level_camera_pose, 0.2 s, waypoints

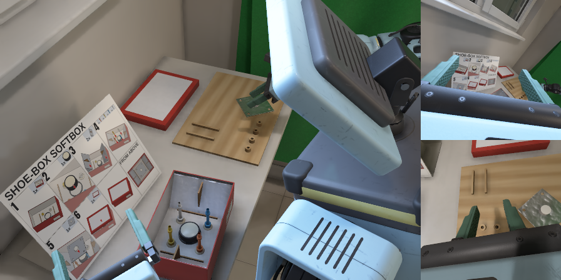R 137 877 1119, -70 70 16, 21 -1 98, 44. L -168 555 373, -45 7 89, 86 -24 45, 110. Base. Camera 1027, 0 69 73, 100 0 0
R534719530430570516521499598044 L458639343455507589586476545110 B500500500

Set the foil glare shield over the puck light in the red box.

R542722552434569528539500592049
